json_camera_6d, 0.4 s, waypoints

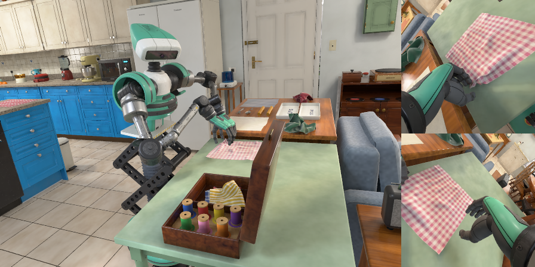R 108 37 1353, 2 94 34, 99 3 -13, 48, tips 15 16 125, 21 78 125, 4 79 125, -13 79 121, -28 81 109. L 142 25 1587, -8 92 39, -84 -27 47, 24, tips 15 -27 124, 21 -66 125, 4 -66 125, -13 -67 122, -28 -69 109. Base. Camera 564, -9 -94 -32
{"right": {"position": [0.108, 0.037, 1.353], "rotation": [0.135, -0.336, 0.932, 0.991, 0.028, -0.134], "gripper": 0.048, "thumb": [0.015, 0.016, 0.125], "index": [0.021, 0.078, 0.125], "middle": [0.004, 0.079, 0.125], "ring": [-0.013, 0.079, 0.121], "little": [-0.028, 0.081, 0.109]}, "left": {"position": [0.142, 0.025, 1.587], "rotation": [-0.539, 0.287, -0.792, -0.839, -0.269, 0.473], "gripper": 0.024, "thumb": [0.015, -0.027, 0.124], "index": [0.021, -0.066, 0.125], "middle": [0.004, -0.066, 0.125], "ring": [-0.013, -0.067, 0.122], "little": [-0.028, -0.069, 0.109]}, "base": [0.000, 0.000, 0.000]}

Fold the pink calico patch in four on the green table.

{"right": {"position": [0.110, 0.037, 1.353], "rotation": [0.136, -0.336, 0.932, 0.990, 0.028, -0.135], "gripper": 0.047, "thumb": [0.015, 0.016, 0.124], "index": [0.021, 0.078, 0.125], "middle": [0.004, 0.079, 0.125], "ring": [-0.013, 0.079, 0.121], "little": [-0.028, 0.080, 0.109]}, "left": {"position": [0.142, 0.025, 1.587], "rotation": [-0.541, 0.290, -0.789, -0.838, -0.260, 0.479], "gripper": 0.022, "thumb": [0.015, -0.030, 0.124], "index": [0.021, -0.064, 0.125], "middle": [0.004, -0.064, 0.125], "ring": [-0.013, -0.064, 0.122], "little": [-0.028, -0.066, 0.109]}, "base": [0.000, 0.000, 0.000]}
